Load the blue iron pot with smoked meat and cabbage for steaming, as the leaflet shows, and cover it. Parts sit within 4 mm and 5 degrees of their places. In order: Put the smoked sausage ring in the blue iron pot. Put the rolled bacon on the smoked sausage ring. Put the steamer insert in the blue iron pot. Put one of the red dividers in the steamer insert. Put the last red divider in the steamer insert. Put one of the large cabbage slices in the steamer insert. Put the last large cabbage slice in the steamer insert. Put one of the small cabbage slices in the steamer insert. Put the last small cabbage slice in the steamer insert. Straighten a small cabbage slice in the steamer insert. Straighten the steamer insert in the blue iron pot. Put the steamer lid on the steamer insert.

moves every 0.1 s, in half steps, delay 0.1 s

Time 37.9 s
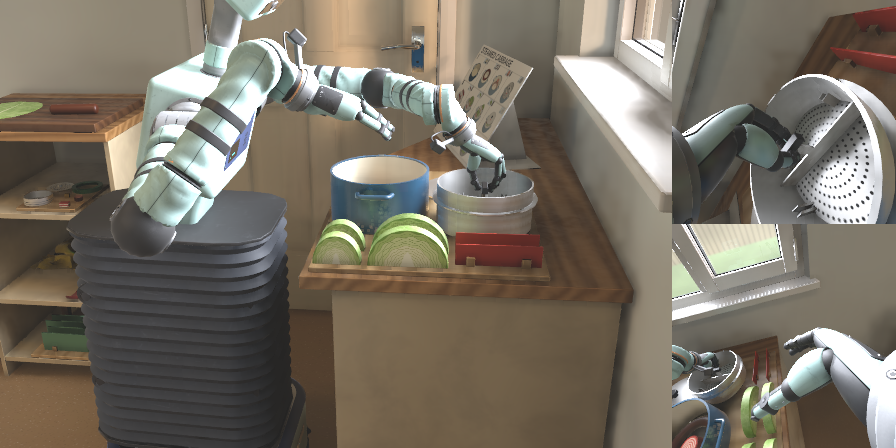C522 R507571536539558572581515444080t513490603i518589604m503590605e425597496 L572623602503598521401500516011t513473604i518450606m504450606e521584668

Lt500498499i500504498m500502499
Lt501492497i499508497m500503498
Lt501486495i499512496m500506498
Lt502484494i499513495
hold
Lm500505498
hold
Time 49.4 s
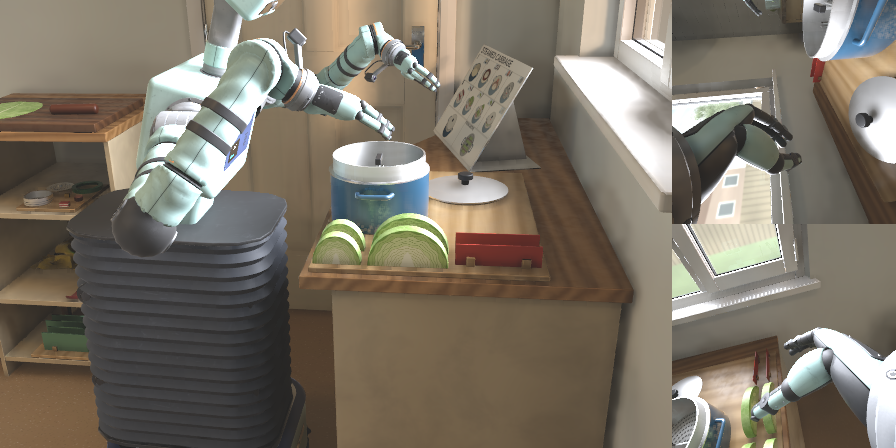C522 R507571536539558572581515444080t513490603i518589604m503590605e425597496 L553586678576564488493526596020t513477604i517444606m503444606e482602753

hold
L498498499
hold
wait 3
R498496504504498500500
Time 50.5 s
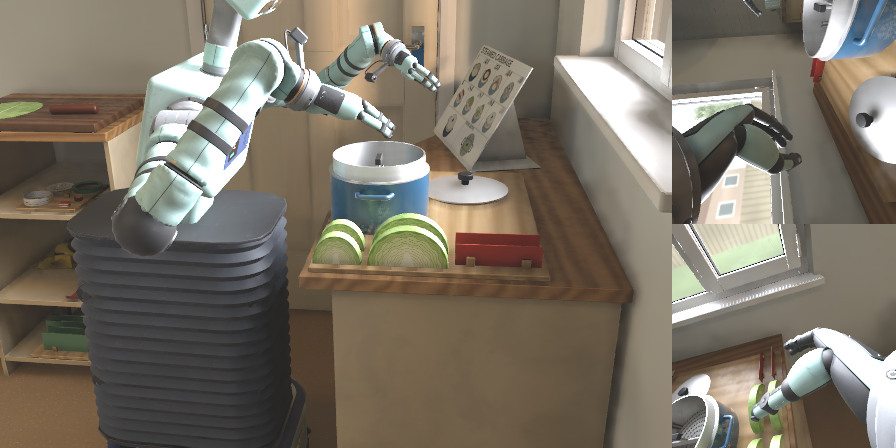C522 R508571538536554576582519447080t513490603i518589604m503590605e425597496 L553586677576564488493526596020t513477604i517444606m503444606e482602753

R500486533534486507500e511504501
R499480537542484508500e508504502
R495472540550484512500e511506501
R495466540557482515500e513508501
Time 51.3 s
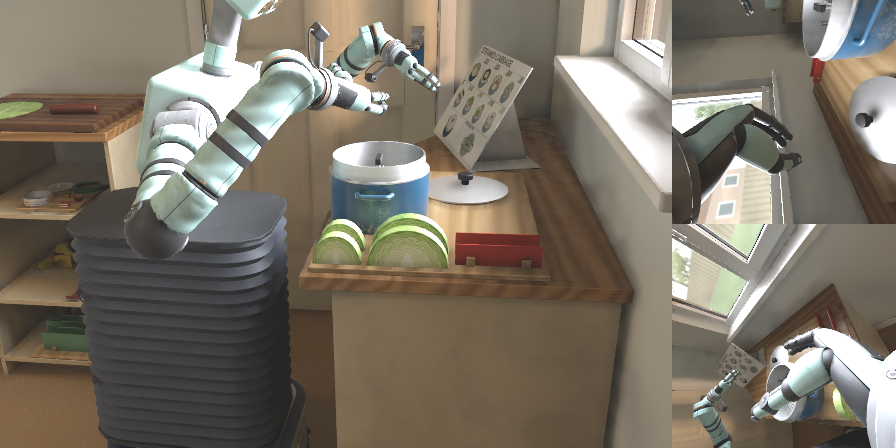C522 R507557554511490599581558497080t513490603i518589604m503590605e430599496 L553587677576564488493526596020t513477604i517444606m503444606e482602753

R514430489590480539500e523508504
R523428473594480545500e518512504
R536432455598478551500e524512505
R550444439601476557500e524512505
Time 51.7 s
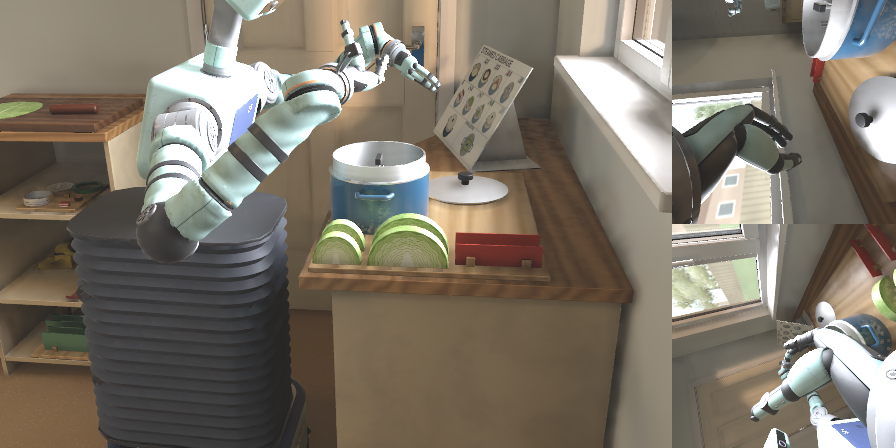C522 R510541551509432573559563551080t513490603i518589604m503590605e434601497 L553587677576564489493526596020t513477604i517444606m503444606e482602753

R565460424603474563500e526510505
R578478417604472567500e525510507
R588500417604468571500e527512508
R595522427606464572500e533510509
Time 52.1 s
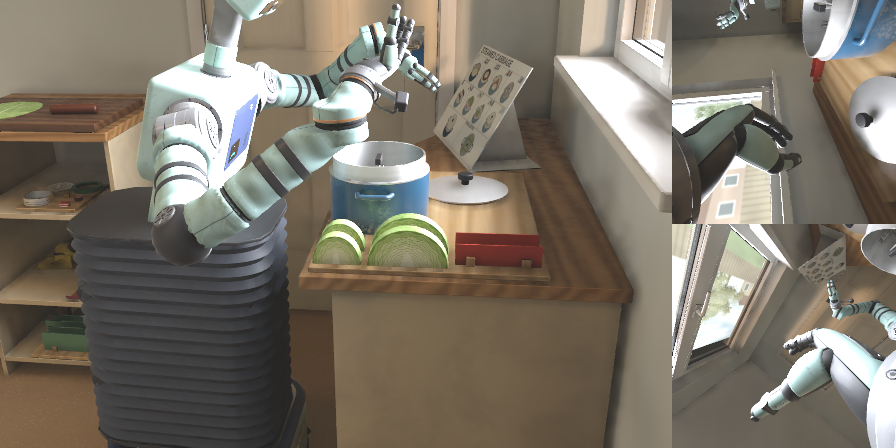C522 R526531533540409513522524595080t513490603i518589604m503590605e439602498 L553587677576564489493526596020t513477604i517444606m503444606e482602753

R599538446604460571500e538506508
R598546472601452572500e543502511
R594550501597446571500e551496512
R588552529594444569500e554494516
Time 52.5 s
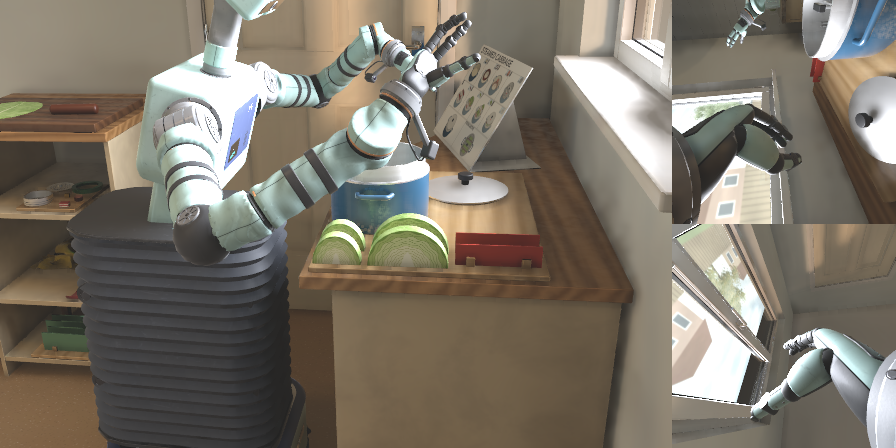C522 R552542520588459477496444583080t513490603i518589604m503590605e450602500 L553587677576564489493526596020t513477604i517444606m503444606e482602753

R583554553587444570500e560490518
R579558573573446575500e563484522
R571568585549452580500e567482526
R555570582518462576500e565482527
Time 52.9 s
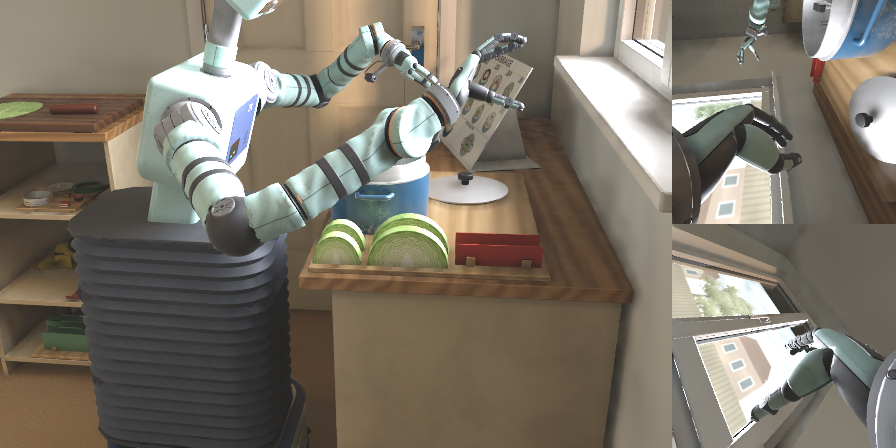C522 R569555531599512504509409540080t513490603i518589604m503590605e459601504 L553587677576564489493526596020t513477604i517444606m503444606e482602753

R535568569490470566500e559484529
R517566550471476553500e553484529
R504560535461476542500e546488530
R495554526457474536500e546486530
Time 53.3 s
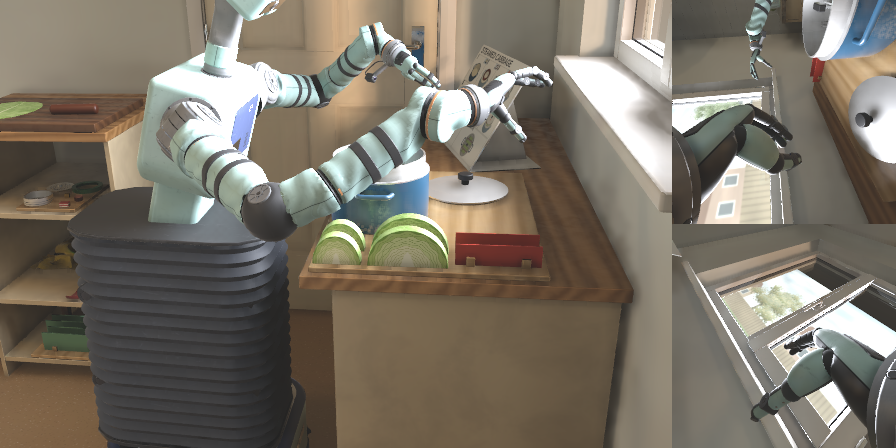C522 R578573546578558524543423547080t513490603i518589604m503590605e471598509 L553587678576564489493526596020t513477604i517444606m503444606e482602753

R490548522457474531500e541486530
R485542518459474527500e540486529
R480534515462472525500e538486528
R478528510466472522500e534482527
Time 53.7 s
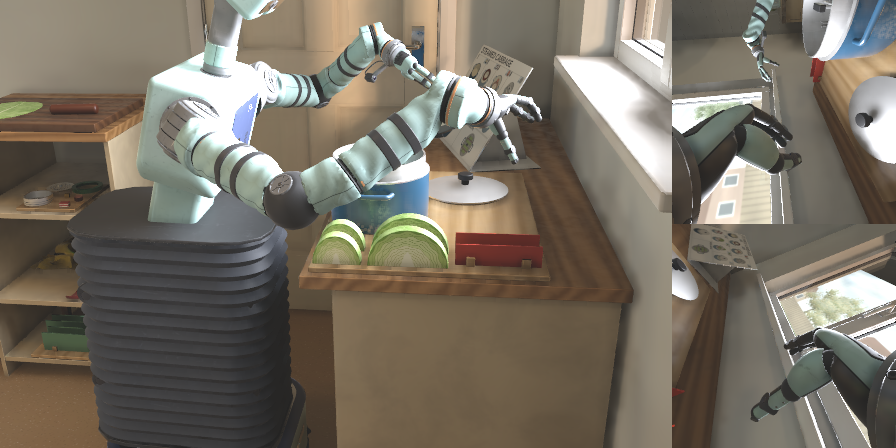C522 R576585551558580515545453576080t513490603i518589604m503590605e479595515 L553587678576564488493526596020t513477604i517444606m503444606e482602753

R480522506468474518500e530484527
R479518503469476515500e528486526
R479514502472476514500e524488524
R483510499477478512500e523486522
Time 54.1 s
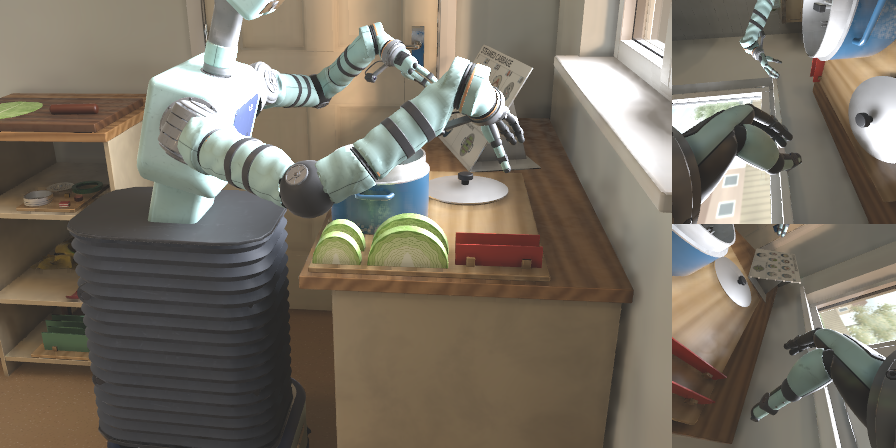C522 R571591552544590504533480592080t513490603i518589604m503590605e485593520 L553587678576564488493526596020t513477604i517444606m503444606e482602753

R487508499481482509500e518490519
R489504499484486506500e515490516
R490500498488490503500e512492512
R492498498492494503500e508496510
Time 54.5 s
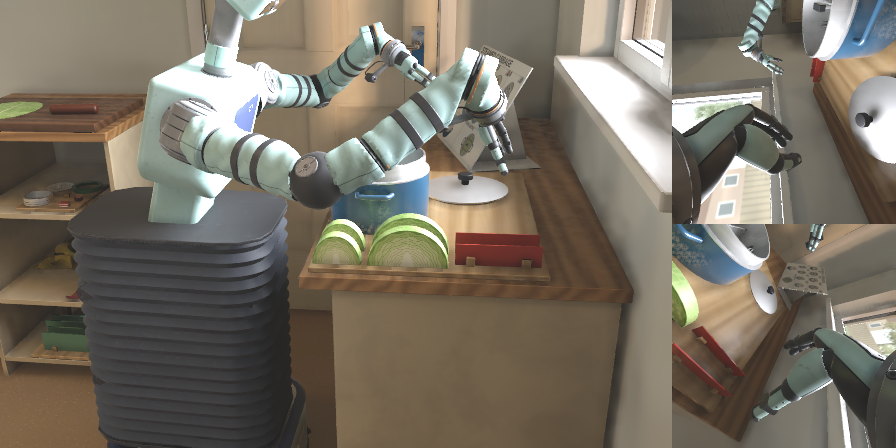C522 R569594552538592496520496598080t513490603i518589604m503590605e488590523 L553587678576564488493526596020t513477604i517444606m503444606e482602753

hold
R496498498
R496498498500500500500
hold
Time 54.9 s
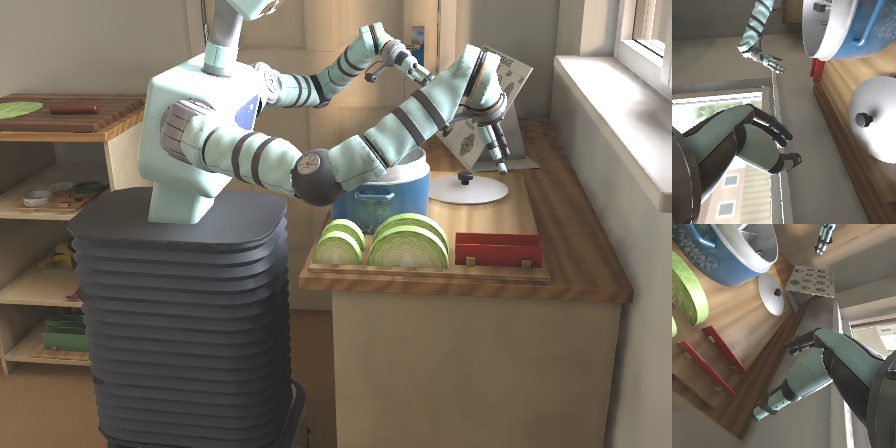C522 R568594552537593494517500599080t513490603i518589604m503590605e489590524 L553587678576564488493526596020t513477604i517444606m503444606e482602753

hold
R498496499
Rt500501500i500499500m500499500
R497508501t500506501i500494501m500493500
R497524501t500512501i500489501m500488500
R498548499t500515501i500486501m500488500
R496574498t500512500i500488500m500488500
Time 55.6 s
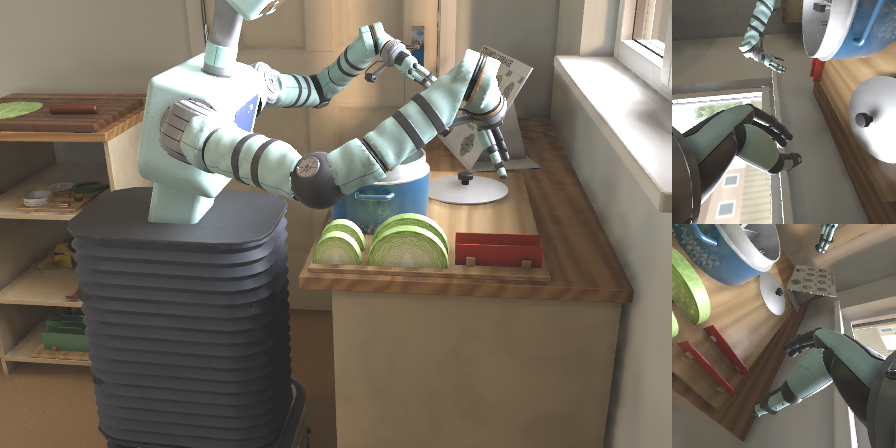C522 R568597552537593494517500599074t513496604i518582605m503583605e488592523 L553587678576564488493526596020t513477604i517444606m503444606e482602753

R496588498t500511500i500489500m500488500
R498590499t500512500i500489500m500488500
R497572501t500512500i500488500m500488500
R497548501t500511500i500488500m500488500
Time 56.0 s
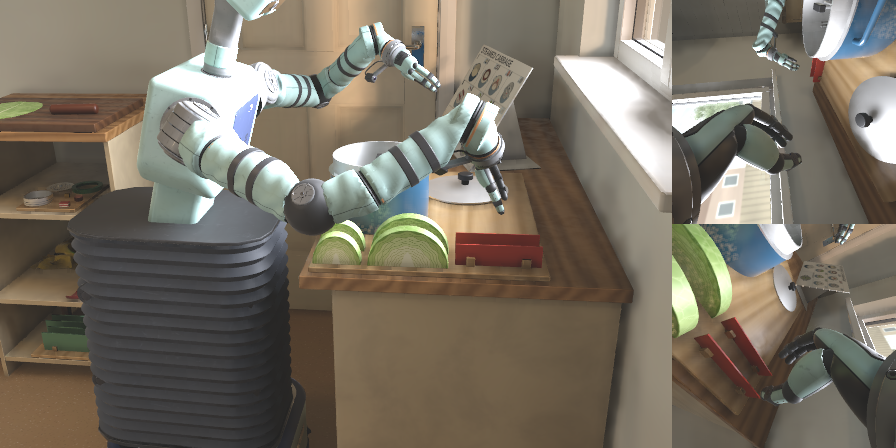C522 R568616551537593494517500599043t513511605i518567606m503568605e485603523 L553587678576564488493526596020t513477604i517444606m503444606e482602753

R496524500t500510500i500494500m500489500
R496506500t500503500i500494500m500495500
R498498499t500504500m500496500
Rt500506498i500494498m500498499
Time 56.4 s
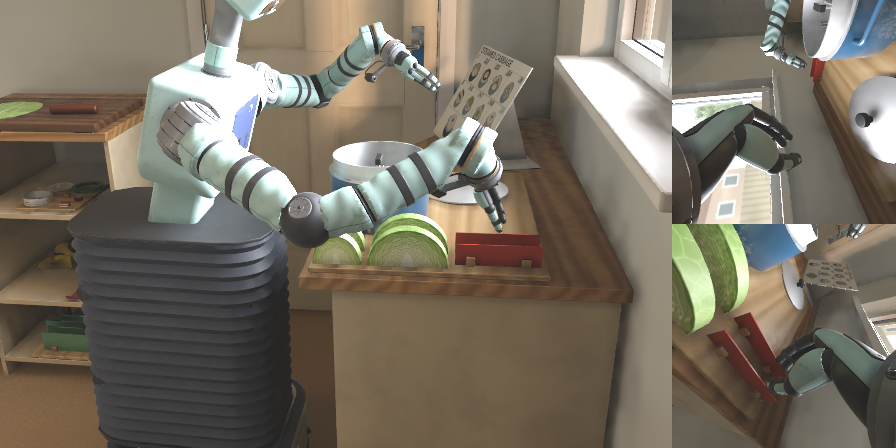C522 R568623551537593494517500599019t513523605i518555606m504555605e483607523 L553587678576564488493526596020t513477604i517444606m503444606e482602753

Rt500500499i500498500m500499500
Rt500504499i500497499m500498499
Rt501513496i500491497m500495498
R496494500t503523491i499485494m500492497
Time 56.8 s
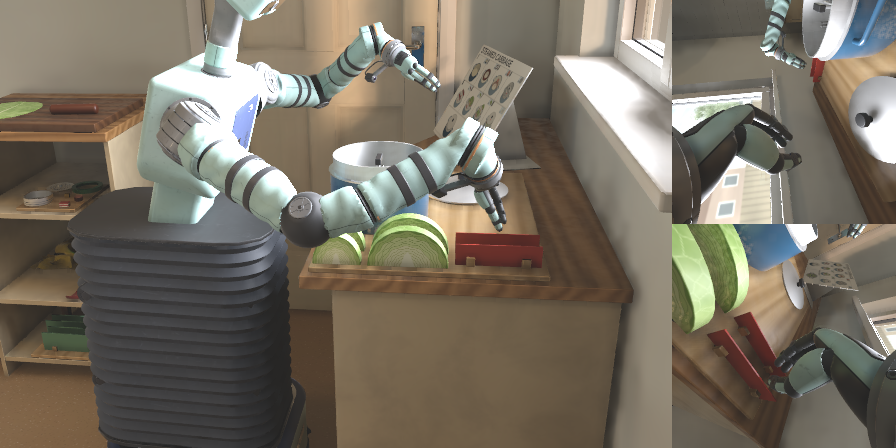C522 R568623551537593494517500599014t513525604i518551605m504553605e483607523 L553587678576564488493526596020t513477604i517444606m503444606e482602753

Rt500497501i500504501m500502501
Rt499490504
hold
hold
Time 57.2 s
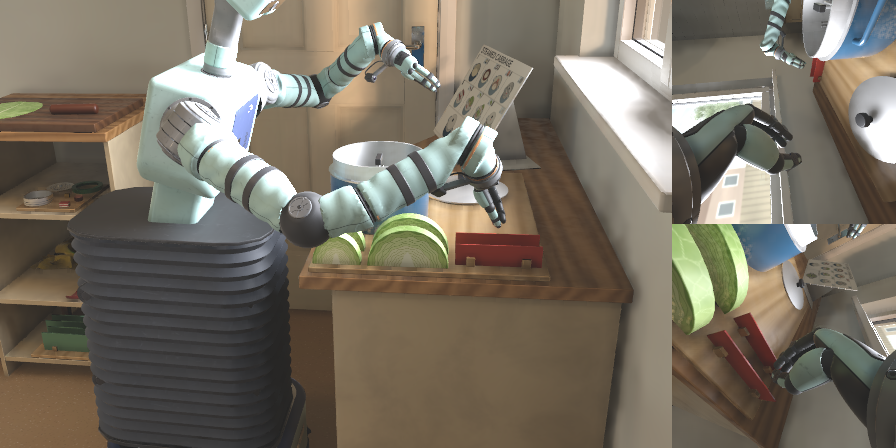C522 R568623552537593494517500599006t513531603i517550604m503551605e483607523 L553587678576564488493526596020t513477604i517444606m503444606e482602753

R500508500500498500500
R503522499t500499500
R504538500500498500500
R502546501
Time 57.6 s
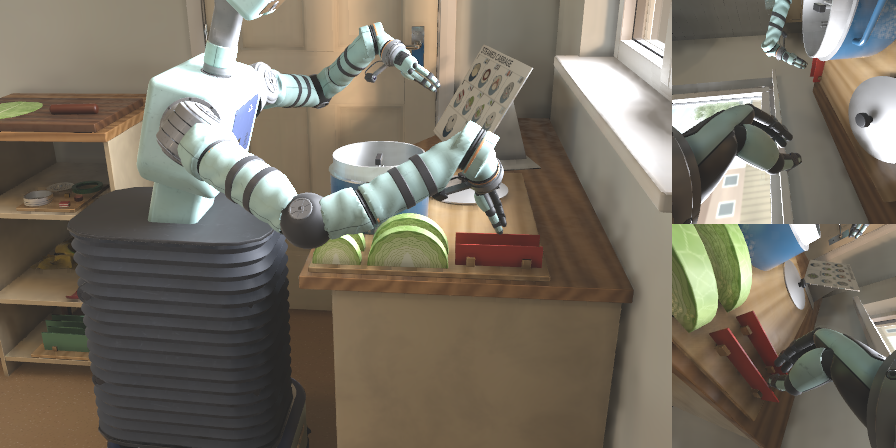C522 R568626551537593494516500599013t513527605i518552605m504553605e483610524 L553587678576564488493526596020t513477604i517444606m503444606e482602753

R500542500
R498532499
R496520500
R497510501
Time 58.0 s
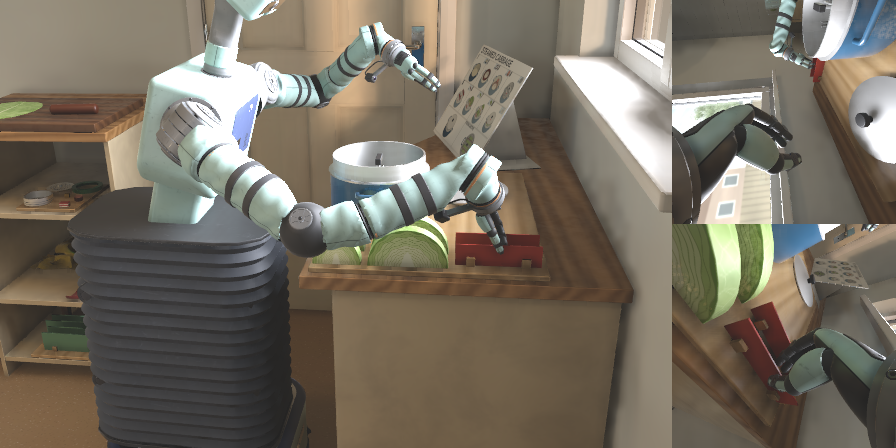C522 R569635551537593494515500599013t513526604i518552605m504553605e482613525 L553587678576564488493526596020t513477604i517444606m503444606e482602753

hold
R498498499
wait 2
Rt500505500i500496500m500495500
hold
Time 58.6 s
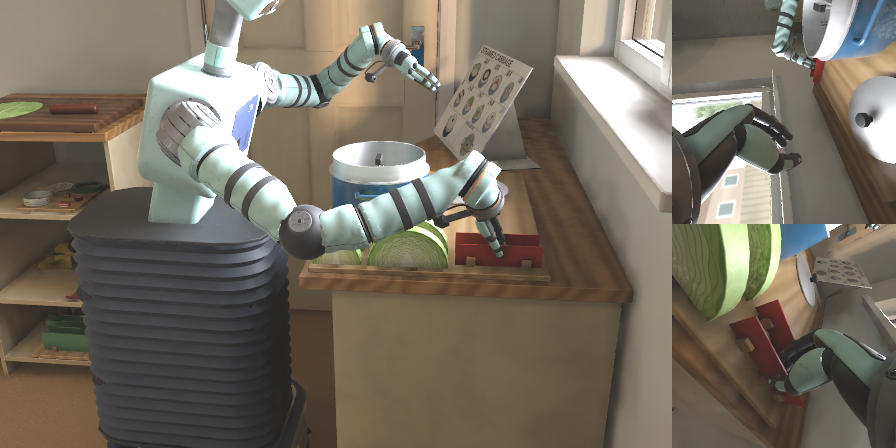C522 R569636552537593494516500599013t513526604i518552605m504553605e482614526 L553587678576564488493526596020t513477604i517444606m503444606e482602753

Rt500505500i500496500m500495500
Rt500505500i500496500m500495500
Rt500505500i500496500m500495500
Rt500505500i500496500m500495500
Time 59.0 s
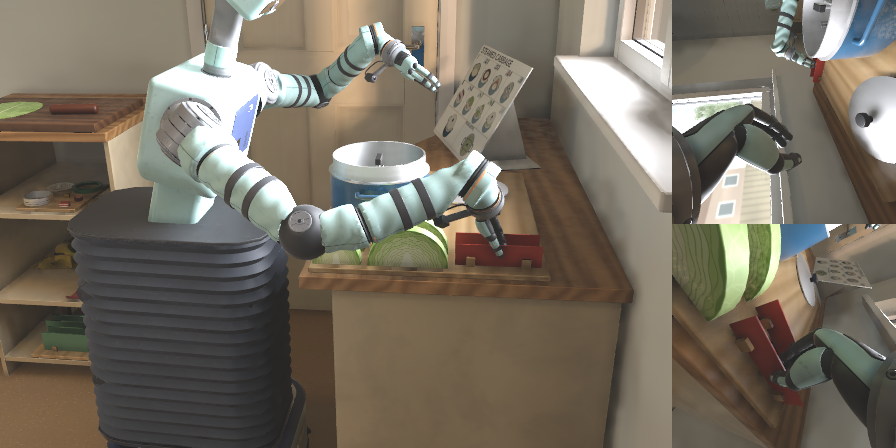C522 R569636552537593494516500599001t513532605i518547605m503546606e482614526 L553587678576564488493526596020t513477604i517444606m503444606e482602753

Rt500500499i500495500m500500499
Rt500506498i500498499m500498499
Rt501510496i499496498m500497498
Rt501513495i499495497m500496498
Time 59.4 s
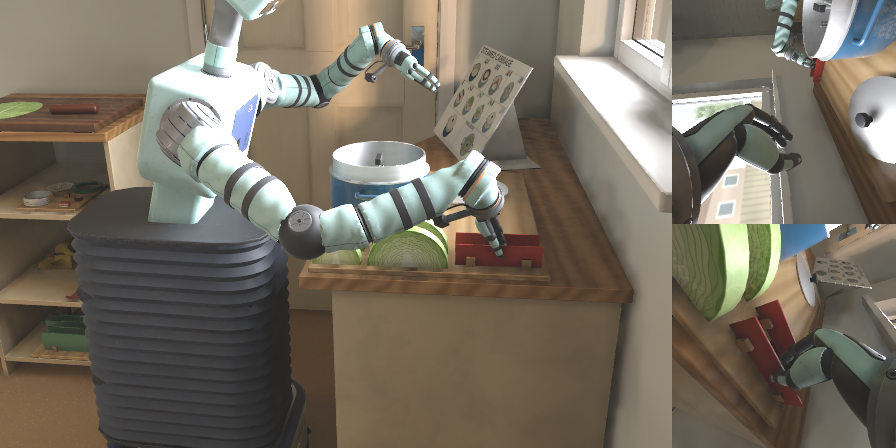C522 R569636552537593494516500599000t513533605i518545606m503545606e482614526 L553587678576564488493526596020t513477604i517444606m503444606e482602753

hold
R496494500t501511496i500494497m501495498
R496490500
R498480499
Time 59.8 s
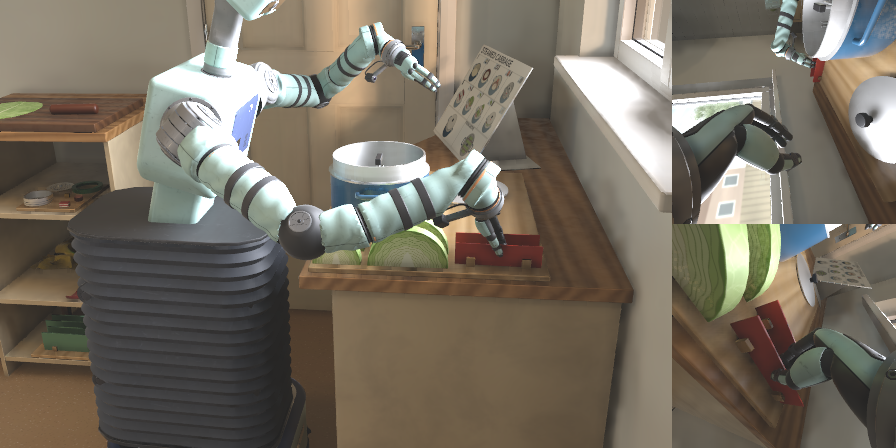C522 R569636552537593494516500599000t512534604i518545605m504545606e482614525 L553587678576564488493526596020t513477604i517444606m503444606e482602753

R498464499
R497446501
R497426503
R495418506500506500500
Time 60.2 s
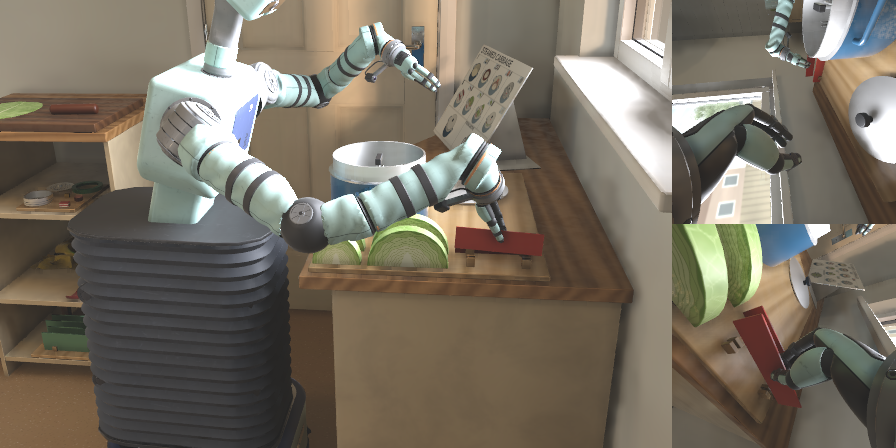C522 R569627552537593494516500599000t513534604i518545605m504545606e483610524 L553587678576564488493526596020t513477604i517444606m503444606e482602753

R490420513500514500500
R483428523500520500500
R479436532500528500500
R474442537500534500500e499484493
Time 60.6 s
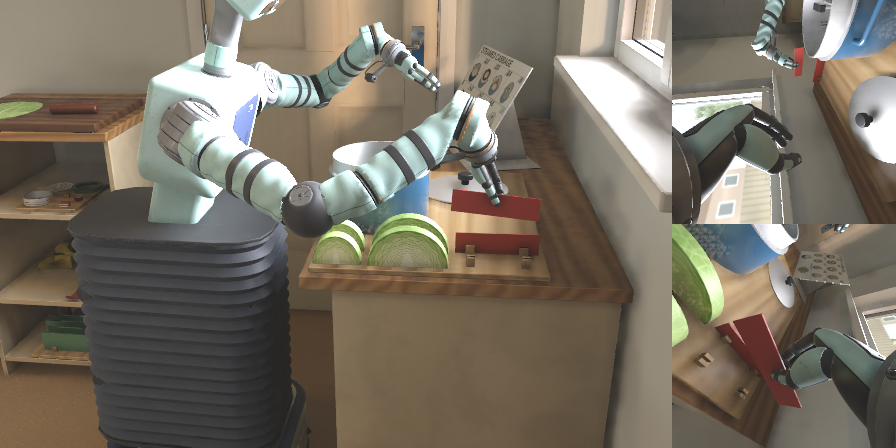C522 R566611555536593489528501596000t513534604i518545605m504545606e484602522 L553587678576564488493526596020t513477604i517444606m503444606e482602753

R474446537503534499500
R476446538503534499500
R475446539502534501500
R473454540500534500500
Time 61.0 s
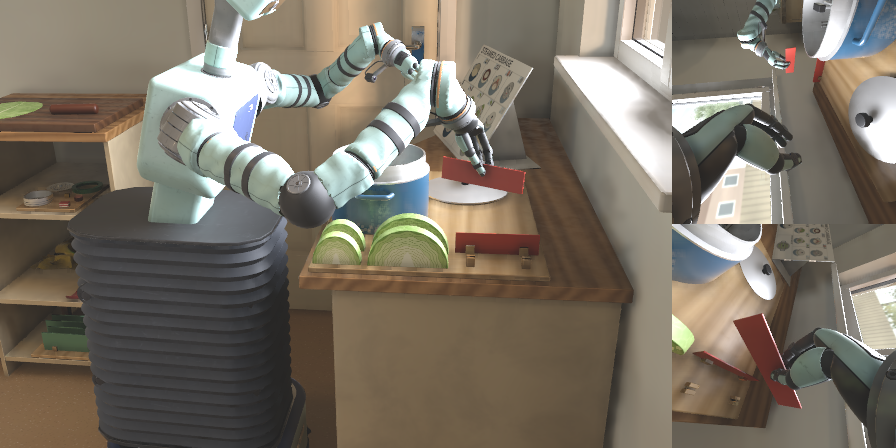C522 R561600564532593481552500585000t513534604i518545605m504545606e484597520 L553587678576564488493526596020t513477604i517444606m503444606e482602753

R471464544500534500500
R469476548502534501500
R465488552502534501500
R464494556502534501500
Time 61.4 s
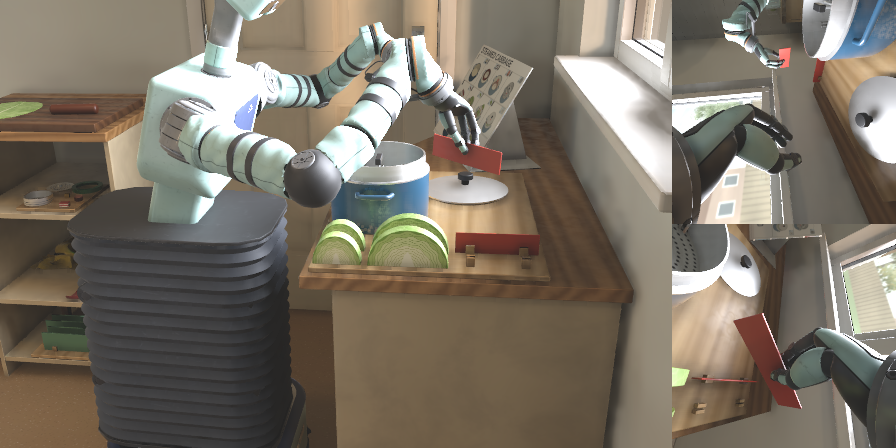C522 R555594573526593473573500569000t513534604i518545605m504545606e486589520 L553587678576564488493526596020t513477604i517444606m503444606e482602753

R464496556502534501500
R464498556500534500500
R464498556500534500500
R463500558502534501500
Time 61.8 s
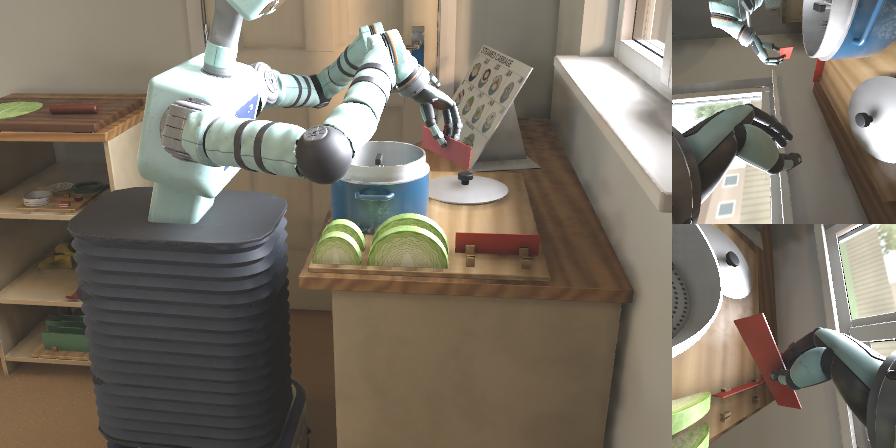C522 R546594587517592466589500545000t513534604i518545605m504545606e492578527 L553587678576564488493526596020t513477604i517444606m503444606e482602753

R464502556502534501500e528456550
R463502558502534501500e527450556
R461502557502534501500e523442561
R462504555502536501500
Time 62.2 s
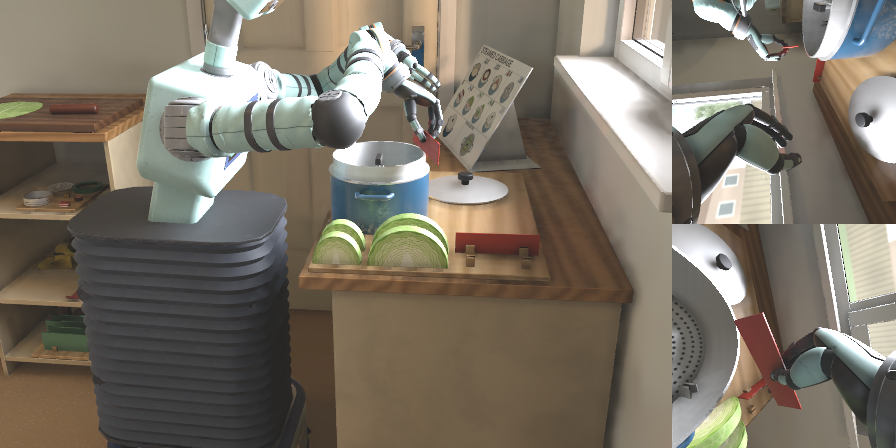C522 R539595598509593463597500524000t513534604i518545605m504545606e496569536 L553587678576564488493526596020t513477604i517444606m503444606e482602753

R464502556502536501500
R464502554500534500500
R465502552500532500500
R470500541502528501500
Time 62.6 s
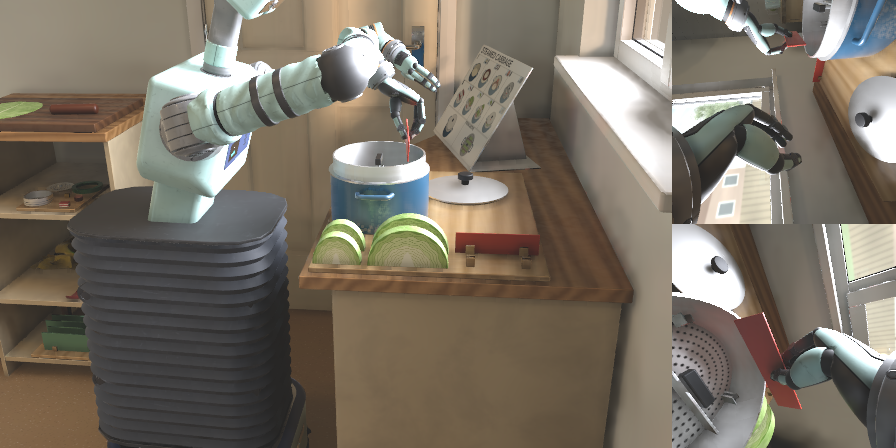C522 R532596611499592462600500497000t513534604i518545605m504545606e499554551 L553587678576564488493526596020t513477604i517444606m503444606e482602753

R479498528502520501500 L497496497
R486498516501510498500
R493498506501504498500
Rt502510497m500495497
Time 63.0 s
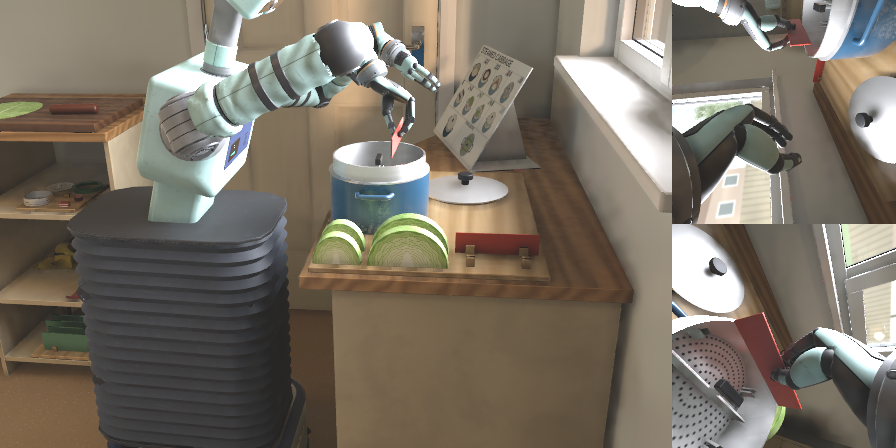C522 R528597616495593463599499484000t513534604i518545605m504545606e498545562 L553587678576564488493526596020t513477604i517444606m503444606e482602753

hold
hold
R498500499497496501500
R498504499496492500500
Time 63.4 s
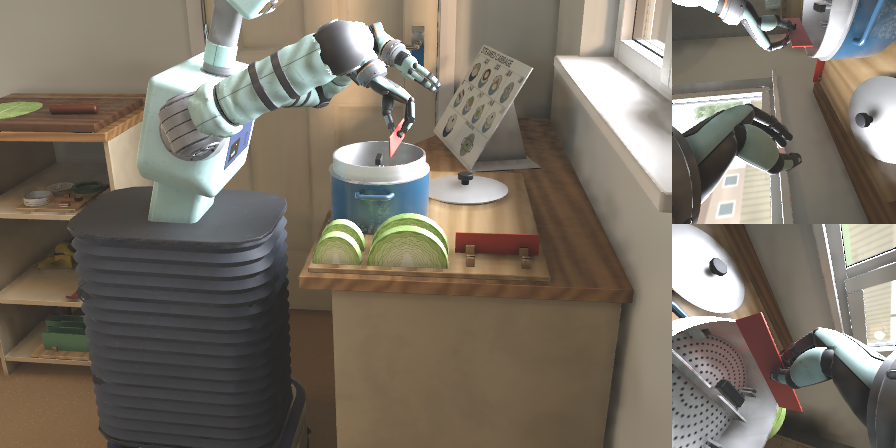C522 R528597617494593463599500485000t514534605i518545605m504544605e498545563 L553587678576564488493526596020t513477604i517444606m503444606e482602753

R498514499496490500500e512528497
R499524497495490502500
R499534497497494501500
R499540497
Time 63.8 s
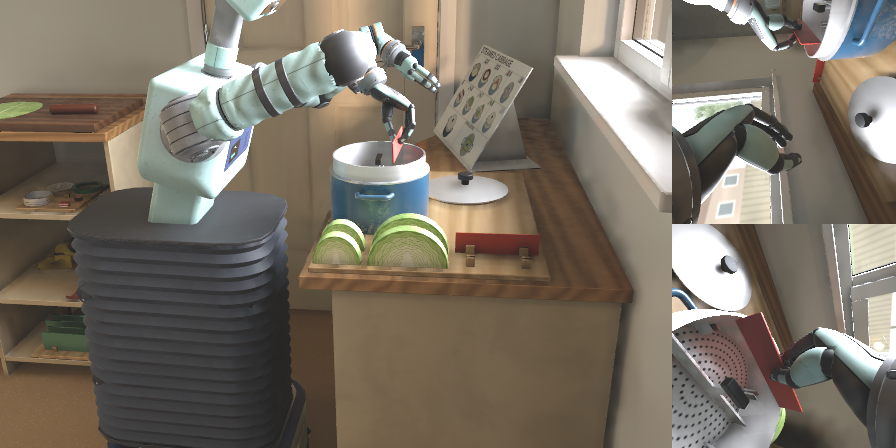C522 R528602616496591459600500491000t514534605i518545605m504544605e499549563 L553587678576564488493526596020t513477604i517444606m503444606e482602753

R501538498
R504532500
R505524498e512536499
R503516497e509530495
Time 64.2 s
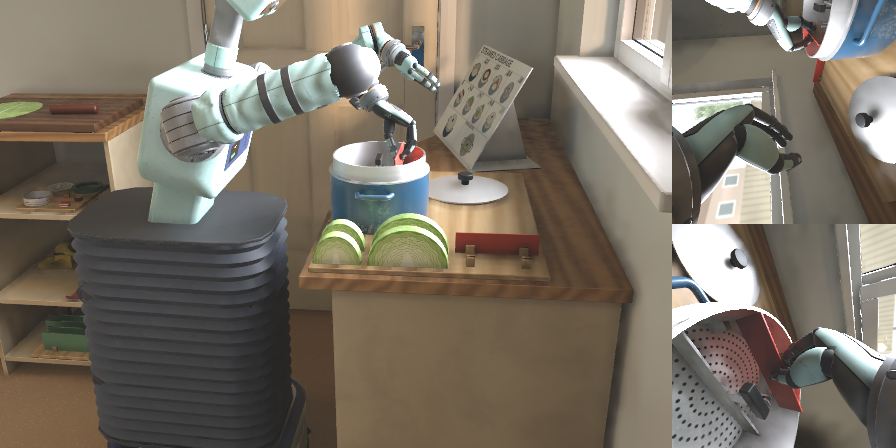C522 R529610617496591459600500492000t514534605i518545605m504544605e502555563 L553587678576564488493526596020t513477604i517444606m503444606e482602753

hold
hold
hold
R496498498500498500500t500511496m500496498
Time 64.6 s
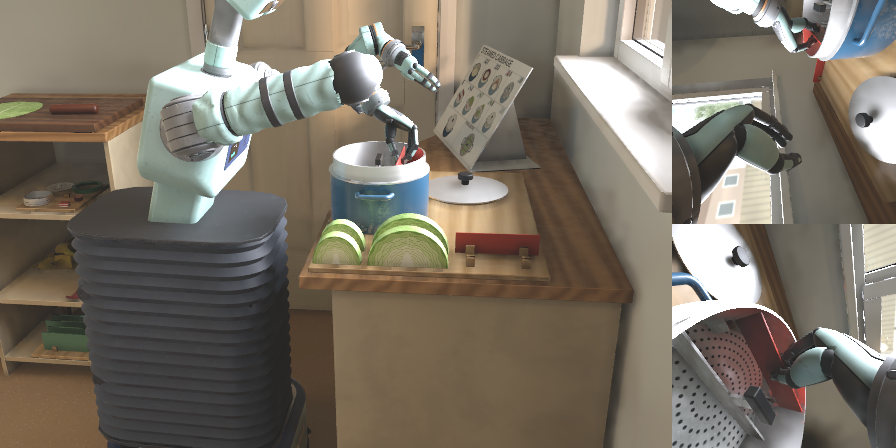C522 R530612616496591459600500492000t514534605i518545605m504544605e503558563 L553587678576564488493526596020t513477604i517444606m503444606e482602753

R497500497503496499500
R495502496504494500500
R495504498504496500500
R496508498503498499500
